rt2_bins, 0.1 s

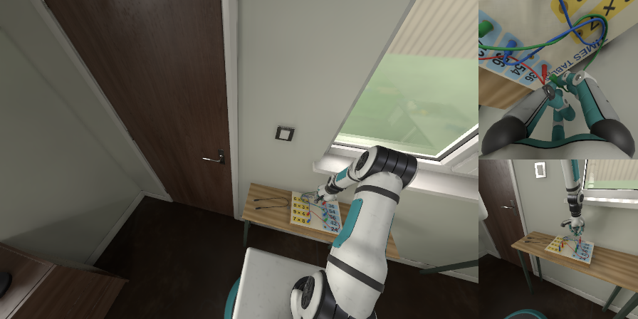R 638 -175 107, 25 -9 -97, 96 -9 25, 34, tips 0 27 100, 9 -2 143, 14 19 146, -14 19 146, -12 -2 144. Base. Camera 20 206 1016, 65 17 -74, 25 -97 0

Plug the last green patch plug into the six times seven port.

0 128 124 130 125 129 143 200 128 128 128 128 128 128 128 128 128 128 128 128 128 128 128 128 128 128
